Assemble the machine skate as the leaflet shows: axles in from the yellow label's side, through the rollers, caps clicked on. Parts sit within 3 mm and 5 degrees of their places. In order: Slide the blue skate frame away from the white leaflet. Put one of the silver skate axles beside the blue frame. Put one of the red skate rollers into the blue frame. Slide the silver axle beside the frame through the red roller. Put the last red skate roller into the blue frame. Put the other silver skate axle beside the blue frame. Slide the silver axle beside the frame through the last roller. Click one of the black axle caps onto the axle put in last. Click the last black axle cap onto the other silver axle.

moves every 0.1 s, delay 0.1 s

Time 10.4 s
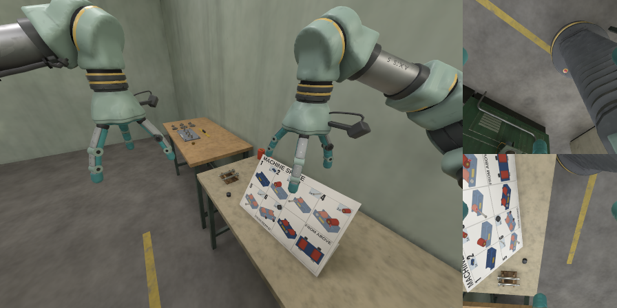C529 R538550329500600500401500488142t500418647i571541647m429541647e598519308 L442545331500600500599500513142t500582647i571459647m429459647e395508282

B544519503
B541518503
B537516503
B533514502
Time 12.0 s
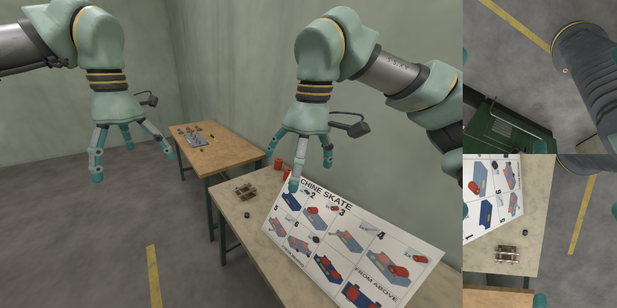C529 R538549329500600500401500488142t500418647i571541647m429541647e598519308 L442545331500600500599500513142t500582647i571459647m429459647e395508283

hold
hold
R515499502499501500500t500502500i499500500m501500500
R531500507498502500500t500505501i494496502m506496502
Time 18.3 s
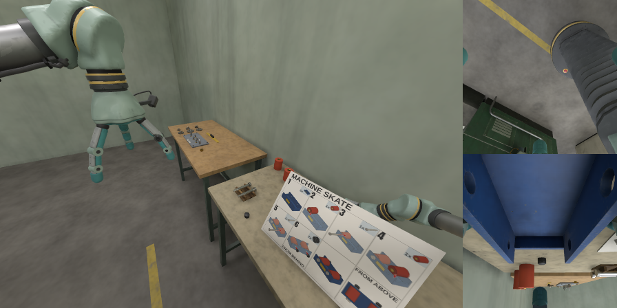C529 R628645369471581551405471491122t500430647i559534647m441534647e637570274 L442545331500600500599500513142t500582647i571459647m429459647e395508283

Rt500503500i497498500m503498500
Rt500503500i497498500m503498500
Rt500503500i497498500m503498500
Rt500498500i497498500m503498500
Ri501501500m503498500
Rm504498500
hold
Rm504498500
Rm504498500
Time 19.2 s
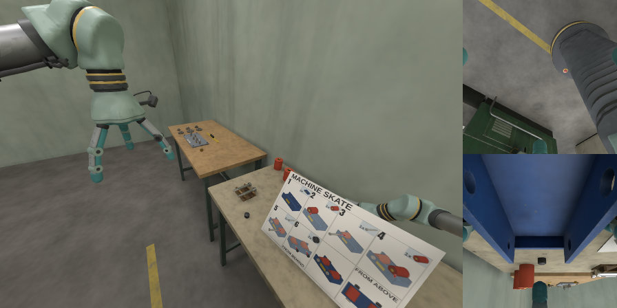C529 R628645369471581551405471491112t500432647i557533647m450529647e637570274 L442545331500600500599500513142t500582647i571459647m429459647e395508283

Rm504498500
Rm504498500
Rm504498500
Rm504498500
Rm504498500
Rm504498500
Rm504497500
Rm504497500
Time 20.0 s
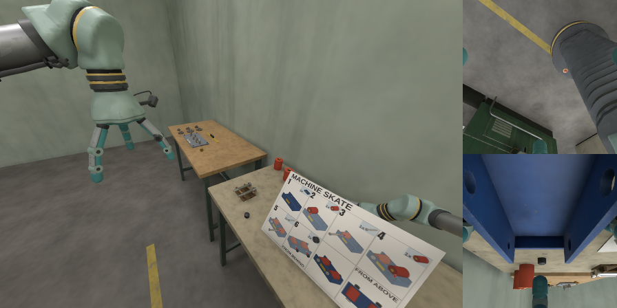C529 R628645369471581551405471491106t500432647i557533647m458524647e637570274 L442545331500600500599500513142t500582647i571459647m429459647e395508283

Rm504497500
Rm504498500
Rm505498500
Rm505498500
Rm505497500
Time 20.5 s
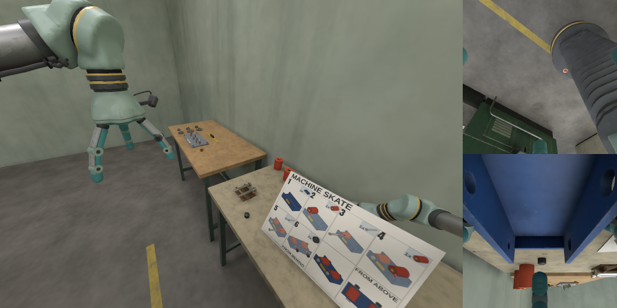C529 R628645369471581551405471491101t500431647i557533647m464521647e637570274 L442545331500600500599500513142t500582647i571459647m429459647e395508283

Rm505497500
Rm505497500
Rm505497500
Rm505497500
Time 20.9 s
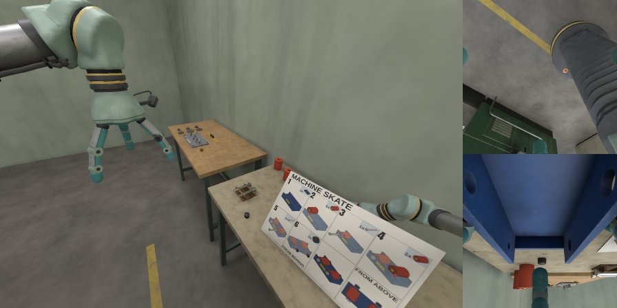C529 R628645369471581551405471491097t500431647i557533647m469518647e637570274 L442545331500600500599500513142t500582647i571459647m429459647e395508283

Rm505497500
Rm505497500
Rm505497500
Rm505497500
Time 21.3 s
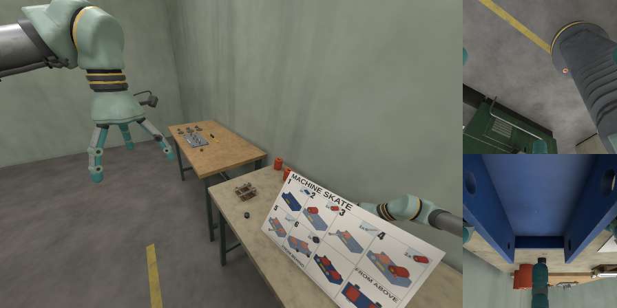C529 R628645369470581551405471491092t500431647i557533647m476514647e637570274 L442545331500600500599500513142t500582647i571459647m429459647e395508283

Rm505497500
Rm505497500
Rm505497500
Rm505497500
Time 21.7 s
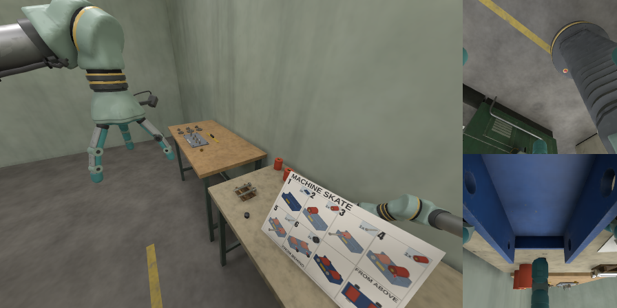C529 R628645369470581551405471491088t500431647i557533647m481511647e637570274 L442545331500600500599500513142t500582647i571459647m429459647e395508283

Rm505497500
Rm505497500
Rm505497500
Rm506497500
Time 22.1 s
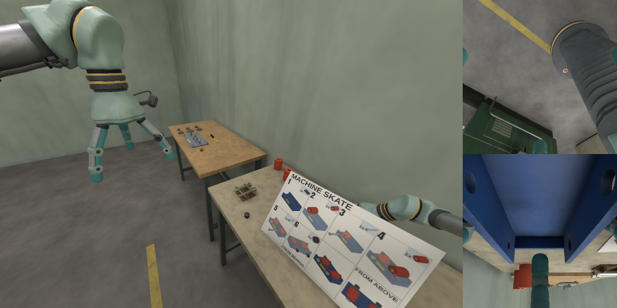C529 R628645369470581551405471491084t500431647i557533647m487508647e637570274 L442545331500600500599500513142t500582647i571459647m429459647e395508283

Rm506496500
Rm506496499
Rt500513500i495497500m506496496
Rt500526499i478487500m517490486
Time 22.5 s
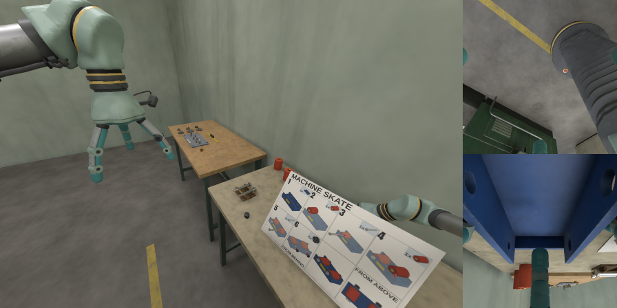C529 R628645369470581551405471491079t500431647i557533647m493504647e637570274 L442545331500600500599500513142t500582647i571459647m429459647e395508283

Rt500536496i464479496m526485476
Rt500537495i458474492m524486476
Rt500533496i460470492m512493488
R496496499i461467492m501500501
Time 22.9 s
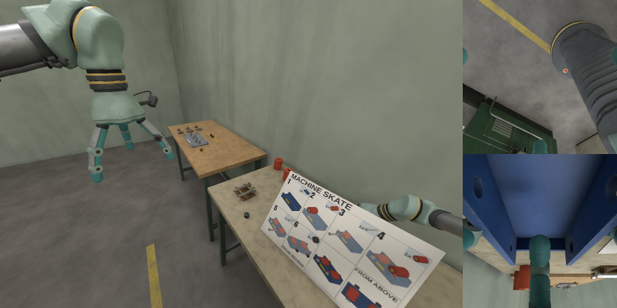C529 R628646369471581551405471491079t500442646i552537647m517490626e636570274 L442545331500600500599500513142t500582647i571459647m429459647e394508282

Ri463465492m496503507
R497496498m496502506
R505496489i464466492m499500501
R514496476
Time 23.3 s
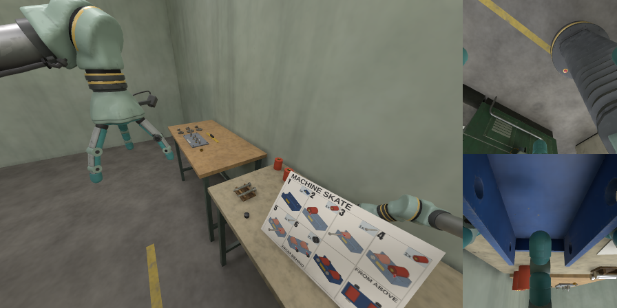C529 R628646369471581551405472490079t500441647i550537647m518490628e636570274 L441545331500600500599500513142t500582647i571459647m429459647e394508282

R525496462499501500500t500533495i466466492m502499498
R532495451499501500500i468464493
R534495446
R533495446
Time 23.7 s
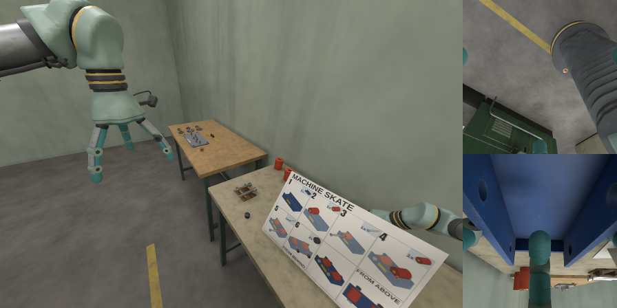C529 R634646359471581551404472490078t500442647i549539647m519489627e640567265 L442545330500600500599500513142t500582647i571459647m429459647e395508281

R532495447499500501500t500532494i469462492m499500500
R531495448
R530495448
R530495447
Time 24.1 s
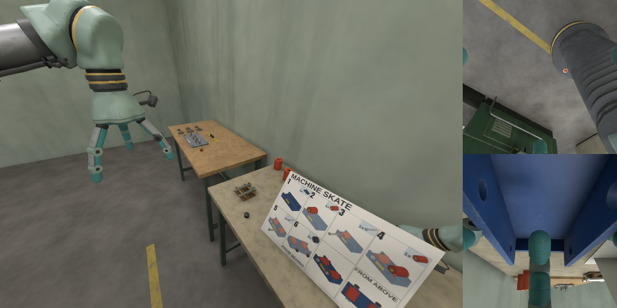C529 R645646342471581551405472490079t500443647i549539647m519489627e643561254 L442545331500600500599500513142t500582647i571459647m429459647e394508282

R530495446
R531495446i469461492e502490474
R531495446
R531495447
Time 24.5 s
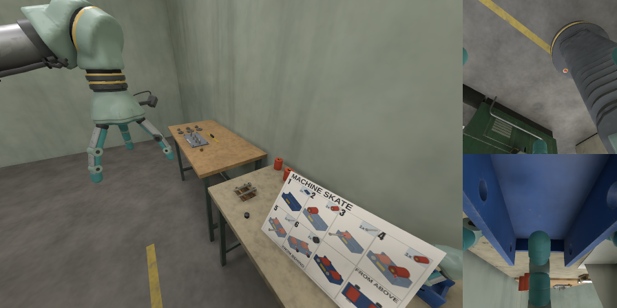C529 R655646325471581551405472490078t500443647i549539647m518489627e644556245 L442545331500600500599500513142t500582647i571459647m429459647e395508282

R530495446t500532495i470460492
R528495445
R521495443
R512495441
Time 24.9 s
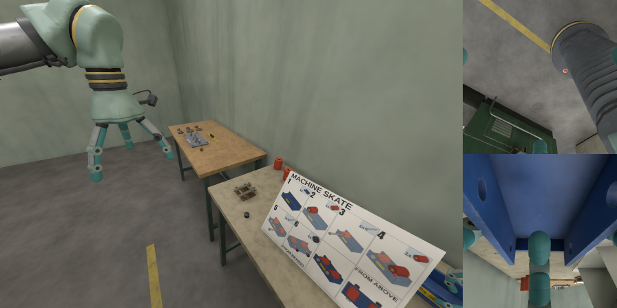C529 R665645308471581551405472490079t500442647i550538647m518489627e644554237 L442545331500600500599500513142t500582647i571459647m429459647e395508282

R503496439e496489467
R496496439i470460492e494489462
R487496441499500500500
R478496444
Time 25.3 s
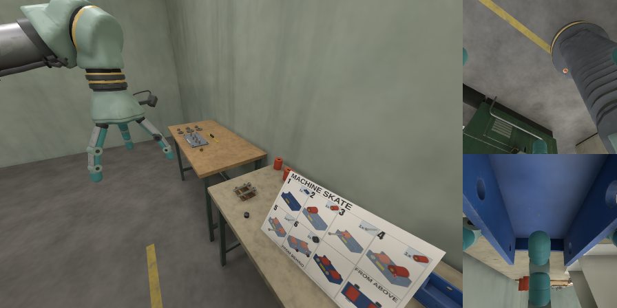C529 R667646289471581551405472490079t500442647i550537647m518489627e643550226 L441545331500600500599500513142t500582647i571459647m429459647e394508282

R467496451
R459496457i471460492
R453496462
R451496463
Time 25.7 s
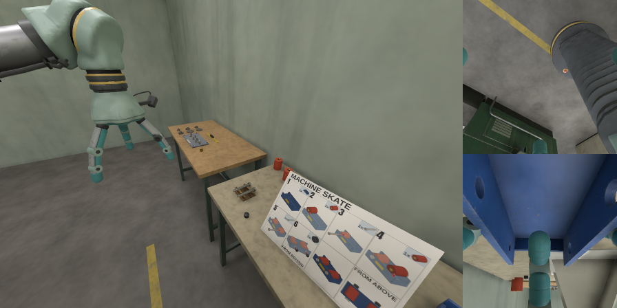C529 R658646273471581551404472490079t500441647i550537647m518489627e639545212 L441545331500600500599500513142t500582647i571459647m429459647e394508283

R450496464
R451496464
R451496464i471460492
R452496464
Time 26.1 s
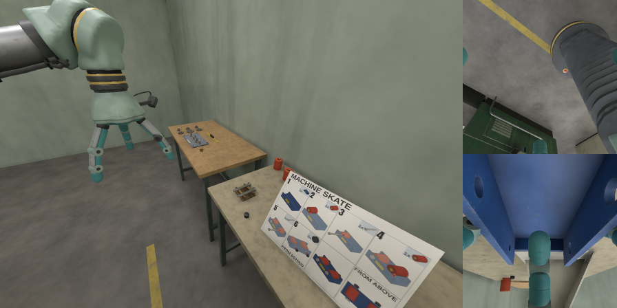C529 R640646259471581551404472490079t500441647i550536647m518489627e631538198 L441545331500600500599500513142t500582647i571459647m429459647e394508283

R456496468
R464496474
R476496483
hold
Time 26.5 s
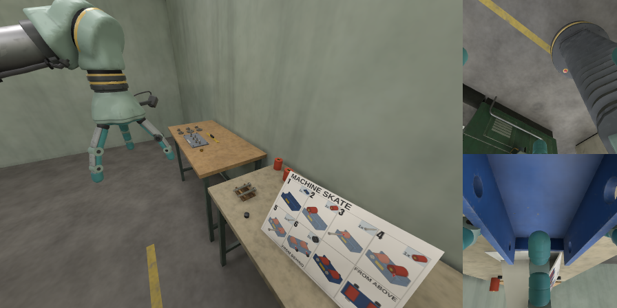C529 R628646250471581551405472490080t500440647i551535647m518489627e627536191 L441545332500600500599500513142t500582647i571459647m429459647e395508284

Ri471460492
hold
hold
Rt499528497i475467495
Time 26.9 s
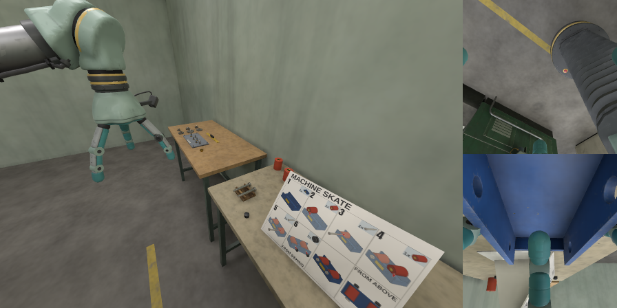C529 R625646249471581551405471490080t500440647i551535647m518489627e626536189 L442545332500600500599500513142t500582647i571459647m429459647e395508284

R498495498t500511500i490487500
Rt500499500i501500500
R499494498t500499500i502502500m498501500
R500493498t500499500i502502500m497502501
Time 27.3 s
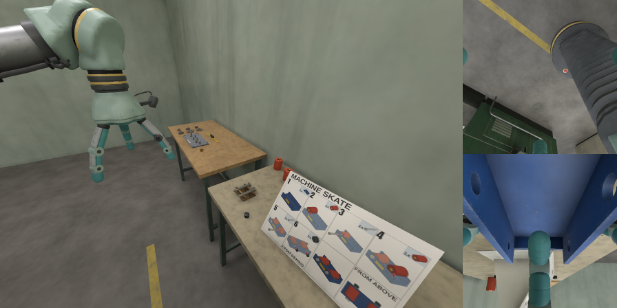C529 R625645249470581551405471490083t500437647i553535647m518489627e626536189 L442545332500600500599500513142t500582647i571459647m429459647e395508284

R500492498t500498500i503502500m496503501
R500487498t500490500i511504500m475514513
R500481499t500482500i515505500m458524518
R499473499t500487500i513503499m453527516
